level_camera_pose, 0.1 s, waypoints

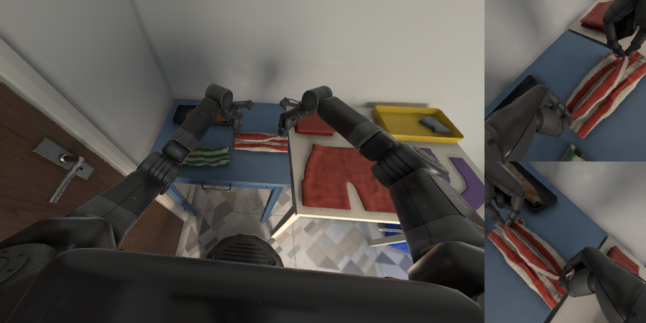R 176 541 493, -14 94 -31, -23 27 94, 0, tips 17 43 123, 18 55 124, 7 45 63, -10 43 55, -22 42 51. L -22 546 502, 4 95 -30, -32 -27 -91, 0, tips 16 -39 124, 17 -53 124, 7 -45 63, -10 -43 56, -22 -42 51. Base. Head 5 55. Camera 1374, 0 84 54, 100 0 0
R544635373486594469477527594000t500500500i500500500m500500500r500500500l500500500 L494636376504595470468473409000t500500500i500500500m500500500r500500500l500500500 B500500500 E500500

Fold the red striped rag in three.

R544638376487593467477529593000t500512495i501487494r500499500 L495639379504595468468471410000t503467482i506529483 B501500500 E500499
